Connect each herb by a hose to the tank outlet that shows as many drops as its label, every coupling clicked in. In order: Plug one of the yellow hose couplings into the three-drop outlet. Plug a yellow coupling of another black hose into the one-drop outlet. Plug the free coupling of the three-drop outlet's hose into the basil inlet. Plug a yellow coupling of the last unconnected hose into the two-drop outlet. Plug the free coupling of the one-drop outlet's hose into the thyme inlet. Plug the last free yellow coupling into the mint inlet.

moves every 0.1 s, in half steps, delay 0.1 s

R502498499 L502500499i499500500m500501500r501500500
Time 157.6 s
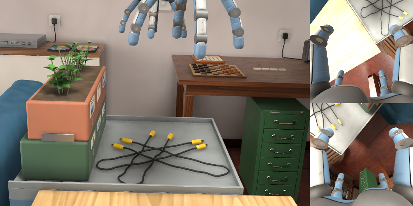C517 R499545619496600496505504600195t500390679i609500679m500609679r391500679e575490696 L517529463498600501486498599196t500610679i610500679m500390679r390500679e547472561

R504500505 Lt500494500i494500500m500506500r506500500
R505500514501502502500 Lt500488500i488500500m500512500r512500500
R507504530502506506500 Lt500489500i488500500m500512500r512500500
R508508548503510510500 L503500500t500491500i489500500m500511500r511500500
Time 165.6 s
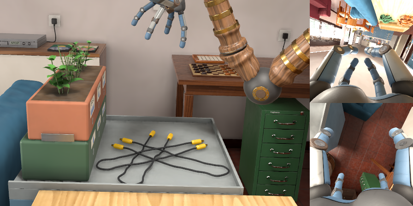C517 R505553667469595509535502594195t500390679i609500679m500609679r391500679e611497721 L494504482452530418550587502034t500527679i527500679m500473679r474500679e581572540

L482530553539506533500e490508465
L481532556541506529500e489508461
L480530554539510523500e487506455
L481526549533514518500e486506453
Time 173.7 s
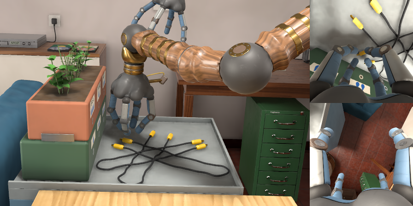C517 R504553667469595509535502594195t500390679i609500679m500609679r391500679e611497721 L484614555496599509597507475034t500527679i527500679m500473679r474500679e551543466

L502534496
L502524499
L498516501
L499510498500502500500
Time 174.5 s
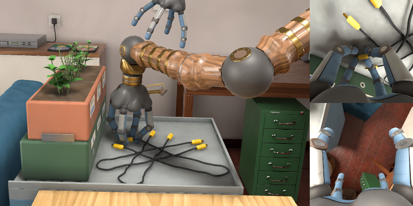C517 R505553667469595509535502594195t500390679i609500679m500609679r391500679e611497721 L483620554496599510592507462032t500525679i526500679m500473679r474500679e551545466

L498498494510510503500t500497500i494500500r505500500e507500485
L500498497507502502500i498500499m500502499r502500499
Lt500496498i495500497m500506497r505500497
Lt500493496i492500495m500510495r509500495
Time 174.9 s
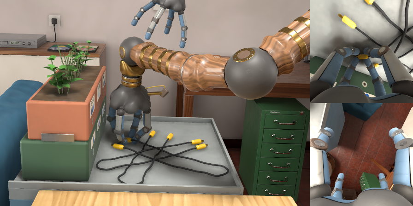C517 R505553667469595509535502594195t500390679i609500679m500609679r391500679e611497721 L482620554495599514591511459028t500523679i521500678m500476679r477500679e553545463

L502500499t500492495i491500495m500511494r510500494
Lm500508495r509501495
Lm499508496r508502496
Lt500495498i499500500m498505498r505502498
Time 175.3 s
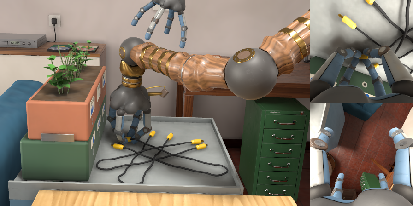C517 R505553667469595509535502594195t500390679i609500679m500609679r391500679e611497721 L482620554495599514591511459020t500521677i513500674m502481676r480499677e553545463

Lt500499500i501500501m499499501r501501500
Lt500502501i501500500m501496502r499500500
Lt500502500i502500500m501495502r498500500
Lt500503500i503500500m501495501r497500500
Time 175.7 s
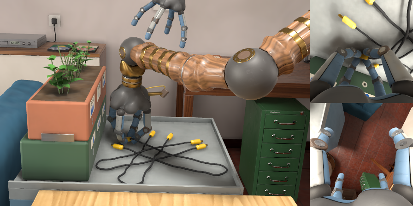C517 R505553667469595509535502594195t500390679i609500679m500609679r391500679e611497721 L482620554495599514591511459024t500523678i514500674m501480677r479498677e553545463

Lt500503500i504500501m501495501r497500500
Lt500506500i508500501m500493500r494501500
Lt500507501i510500503m499494501r494501501
Li510500503m499495501
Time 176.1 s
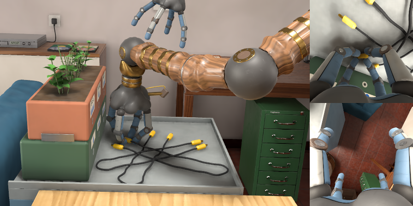C517 R505553667469595509535502594195t500390679i609500679m500609679r391500679e611497721 L482620554495599514591511459036t500528678i521500675m501473677r473499677e553545463

Li508500503m499497501r496501501
Li505500502m499498501
Lt500502501
Li502500501
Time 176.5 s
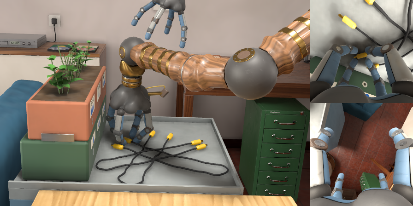C517 R505553667469595509535502594195t500390679i609500679m500609679r391500679e611497721 L482620554495599514591511459040t500530678i529500678m500470679r470500678e553545463

L502498499
Lt500503501
L502492499
L500482497t500498500i498500500m500503500r502500500
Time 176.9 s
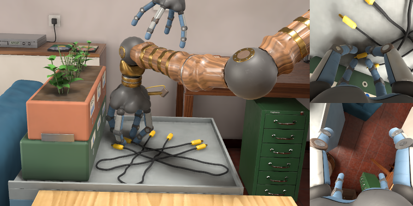C517 R505553667469595509535502594195t500390679i609500679m500609679r391500679e611497721 L482619554495599514591510459043t500532679i530500679m500470679r470500678e552545464

L496468495t500495498i494500498m500506498r505500498
L492458496t500483492i477500488m500523488r522500489
L487452492t500497500i498500500m500502500r502500500
L484452492t500491495i486500493m500514493r514500493
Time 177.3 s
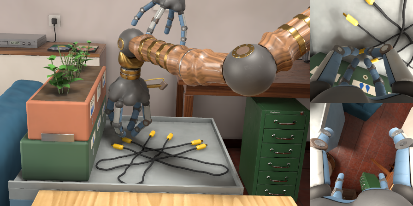C517 R505553667469595509535502594195t500390679i609500679m500609679r391500679e611497721 L480611553495599514591511459017t500520675i516500673m500484673r483500673e551542463

L485460493t500507504i511500506m500489506r490500506e484476502
L489472495t500505503m500492504r493500504e487480502
L494484495
hold
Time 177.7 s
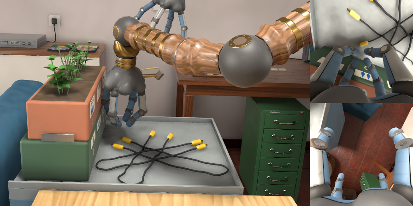C517 R505553667469595509535502594195t500390679i609500679m500609679r391500679e611497721 L478605552495599514590511459031t500526679i525500678m500476678r475500678e548538462

Lm500496502
hold
L502500499
L504500499m499497501
L508500501499502498500m499497501
L514498505496504498500m499498500
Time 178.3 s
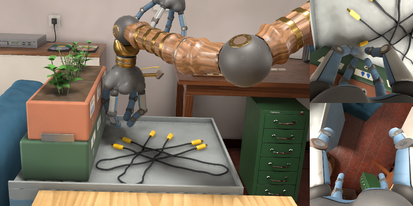C517 R504553667469595509535502594195t500390679i609500679m500609679r391500679e611497721 L478605552495599514590511459035t500527679i526500678m500473679r474500678e548538462

L518498507493506498500m500500499
L516498505
L512498503496502498500m500501500
hold
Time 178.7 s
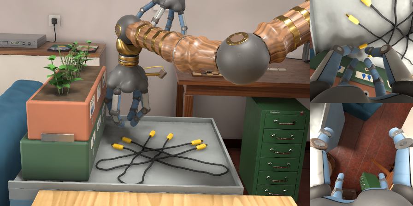C517 R505553667469595509535502594195t500390679i609500679m500609679r391500679e611497721 L481605554497599511589508455035t500527679i526500678m500473679r474500678e547537464

L502498499500502500500
hold
hold
L506518501500498500500
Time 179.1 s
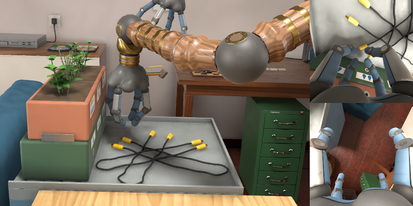C517 R504553667469595509535502594195t500390679i609500679m500609679r391500679e611497721 L481605554497599510589507454035t500527679i526500678m500473679r474500678e547537464

L511536505
L514544505500496500500
L512544503e507516510
L508540501
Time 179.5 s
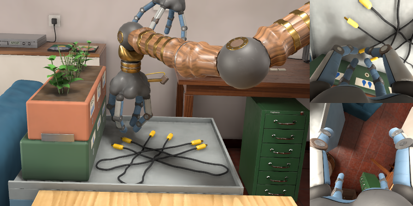C517 R505553667469595509535502594195t500390679i609500679m500609679r391500679e611497721 L483612555497599510590507456035t500527679i526500678m500473679r474500678e549541466

L503534500
L500526500
L498516501
L500508500
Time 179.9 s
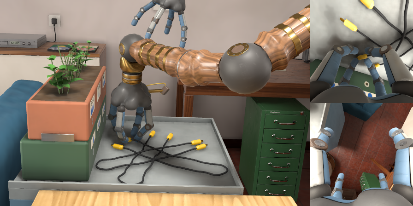C517 R505553667469595509535502594195t500390679i609500679m500609679r391500679e611497721 L483619556497599510590507457034t500527679i526500678m500473679r474500678e550543467

L502506496500506500500
L500504493500520500500
L498504491502532499500t500497499i498500500m500502500r502500500
L500504493504524499500t500495499i496500500m500504500r504500500
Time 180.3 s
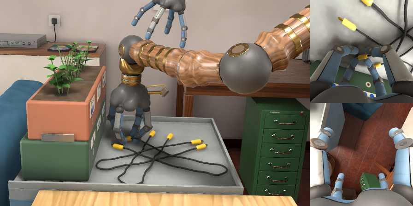C517 R505553667469595509535502594195t500390679i609500679m500609679r391500679e611497721 L482620555497599511585508448034t500527679i526500678m500474679r474500678e550543466

L501502494508508501500t500495500
L503502498507502500500t500496500i496500500m501504500r504500500
Lt500499500i499500500m501501500r501500500
Lt500496498i494500498m500507497r506500498
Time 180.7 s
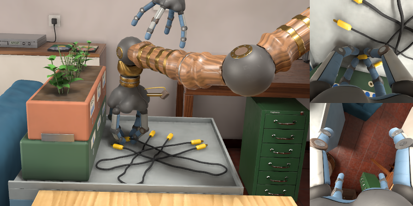C517 R505553667469595509535502594195t500390679i609500679m500609679r391500679e611497721 L482620555497599515581511442029t500523679i522500679m499475679r477500679e551544464

Lt500492496i490500495m501512494r510500495
Lt500491496i489500495m500514494r512500494
hold
Lt500492496
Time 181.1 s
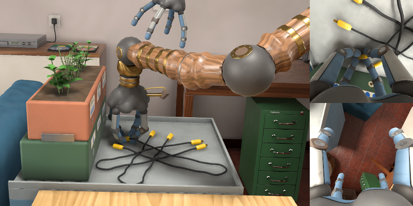C517 R505553667469595509535502594195t500390679i609500679m500609679r391500679e611497721 L482620555497599515581511442025t500522679i513500674m501478678r480499678e551544464

Lm499511495
L504500499t500489495i497500498m499514493r513501494
L504496499t500483491i489500493m499523487r521501488
L503490500500498500500t500480489i485500490m499527484r526501484
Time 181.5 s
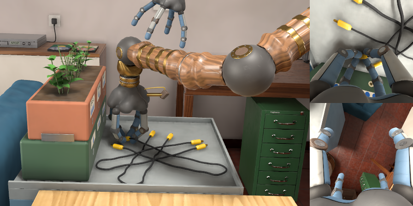C517 R505553667469595509535502594195t500390679i609500679m500609679r391500679e611497721 L482619555497599515581511442024t500522679i510500673m502478678r481499677e551544464

L502478503501492504500t500480488i485500490m498527484e495490496
L504468505503486508500m497523486r525502484
L503462510503474515500
L505464516505462521500
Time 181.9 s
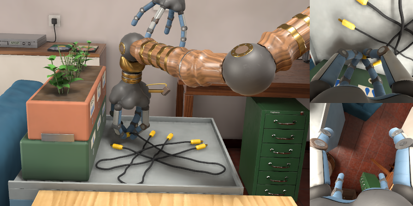C517 R504553667469595509535502594195t500390679i609500679m500609679r391500679e611497721 L482614556492598516585516449017t500520678i508500671m504483676r482497677e552543461

L507470522509456526500
L508476524513454528500
L506484525517452530500
L506492525520452530500t500487492i491498494e543558511
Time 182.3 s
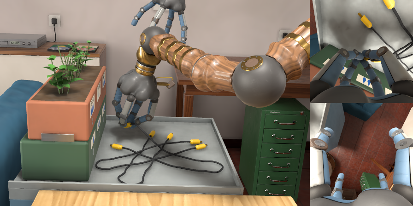C517 R505553667469595509535502594195t500390679i609500679m500609679r391500679e611497721 L482608561468593517592535482007t500515675i504502669m503488674r490496673e560553460

L506498525522454531500t500487493r516503490e547562517
L506502525522456531500t500505504i514498510m497494505r491503506
L505504521521466525500t500502504i511498510m497497505r494503506
L504502509511484515500t500500503r496502505
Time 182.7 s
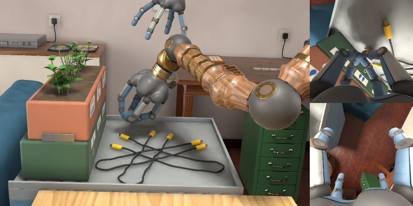C517 R505553667469595509535502594195t500390679i609500679m500609679r391500679e611497721 L482608567443581516582554519011t500516677i507501672m502486677r488499675e571566465

Lt500497501i502499504m499503501r500500503
Lt500494500i496500501m500505500r504500501
L500498497500500500500t500494500i495500500m500506500r505500500
L502498499t500494499i494500499m500506499r506500499
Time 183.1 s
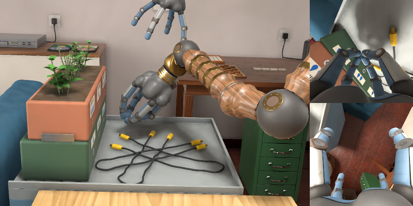C517 R504553667469595509535502594195t500390679i609500679m500609679r391500679e611497721 L482608568439578515579557524007t500513679i513500680m500487679r487500680e572568465

Lt500498499i498500499m500502499r502500499
L502498496499504498500t500506499i505500499m500494499r495500499
L501496494495508494500t500512499i511500499m500488499r489500499
L500496493489514485500t500514499i514500499m500486499r486500499
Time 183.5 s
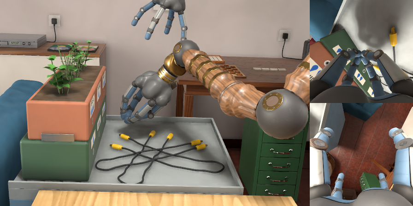C517 R505553667469595509535502594195t500390679i609500679m500609679r391500679e611497721 L482608568440579516580556522009t500514679i514500679m500486679r486500679e571566465

L498494491485524479500t500510500i511500500r489500500
L496490488480534473500
L495490486476540468500e428422503
L495488486480542465500e431422511
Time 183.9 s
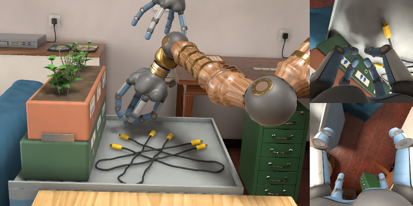C517 R504553667469595509535502594195t500390679i609500679m500609679r391500679e611497721 L482607566458589515590543498033t500526679i526500679m500474679r474500679e559554464

L497488485483544463500e440430519
L497488485487542465500e449440525
L496490488490536470500e457450529
L498492491493528478500
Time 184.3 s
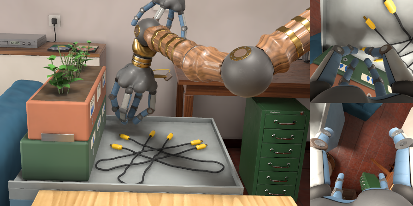C517 R504553667469595509535502594195t500390679i609500679m500609679r391500679e611497721 L482606563486598512592517465034t500527679i527500679m500474679r473500679e548541468

L499494496495518486500
L499496496498508494500
L502498496500502497500
hold
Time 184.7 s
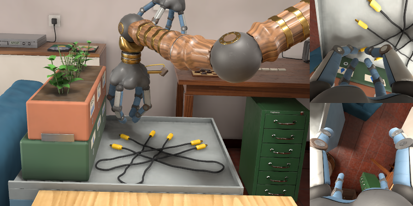C517 R505553667469595509535502594195t500390679i609500679m500609679r391500679e611497721 L481605562497599510588508454034t500527679i527500679m500473679r473500679e545538470

hold
hold
hold
L500518497500504500500
L499536496500506500500
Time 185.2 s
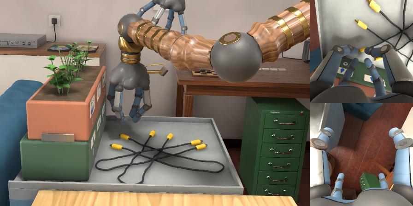C517 R505553667469595509535502594195t500390679i609500679m500609679r391500679e611497721 L481605562497599510588508454034t500527679i527500679m500473679r473500679e546539471

L499544496500506500500
L500542497501506502500
L500540497
L500534497500502500500e501506512
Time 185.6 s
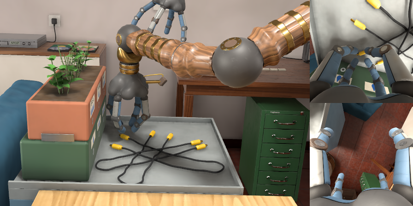C517 R504553667469595509535502594195t500390679i609500679m500609679r391500679e611497721 L481615562498599511586507450034t500527679i527500679m500473679r473500679e548543472

L500524500
L498516501
L500510500500502503500
L502506496500506500500
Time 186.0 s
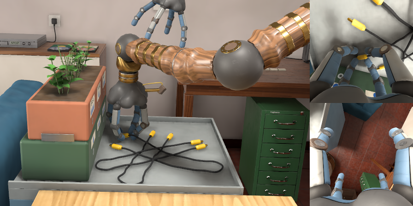C517 R505553667469595509535502594195t500390679i609500679m500609679r391500679e611497721 L480620562497599510586508449033t500527679i527500679m500474678r473500679e548543473

L501504494499520498500
L497502492500530500500t500498500i497500500m500499501r503500500
L497500492506524501500t500496500i495500500r504500500
L499498496510510500500t500501501r504500500
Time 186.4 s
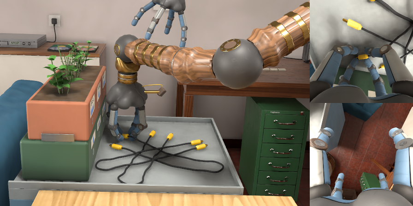C517 R505553667469595509535502594195t500390679i609500679m500609679r391500679e611497721 L480620561499599511577508437033t500525678i526500679m500473679r475500679e547542472

L500500497508502501500t500501500i498500499m500502499r501500499
L502500499t500498498i496500497m500507497r505500497
L502500499t500494497i492500495m500511495r508500495
Lt500493497i491500495m500511495r509500495
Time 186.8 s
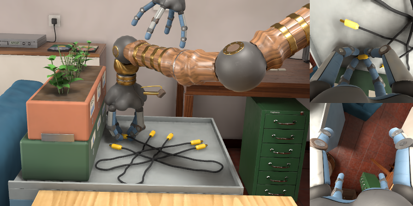C517 R505553667469595509535502594195t500390679i609500679m500609679r391500679e611497721 L480620561499599515576511435030t500524678i521500677m500475678r478500677e548543471

Lm500508496r507500497
Lm500508497r507500497
Lt500493497i498500499m499509496r508501496
Lt500489494i493500496m499515492r514501492
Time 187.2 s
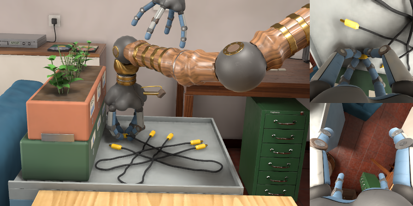C517 R505553667469595509535502594195t500390679i609500679m500609679r391500679e611497721 L479620561498599516576511436026t500523678i513500673m501478677r481499676e548543471

Lt500486493i489500494m499519489r518501490
Lt500488494i493500496m499516491r515501492
hold
Lt500486493i491500495m498518491r517501491
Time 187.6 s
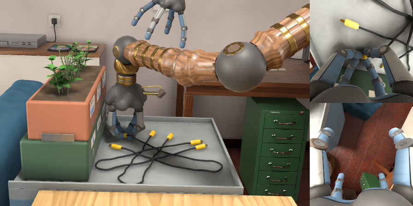C517 R505553667469595509535502594195t500390679i609500679m500609679r391500679e611497721 L480620561498599516576511436023t500522677i511500672m502479676r482499676e548543471

Lt500484492i489500493m498520489r519501489
Lt500482490i486500491m498523487r522501487
L502496499m498523486r522501486
L502494499i486500491m498521488
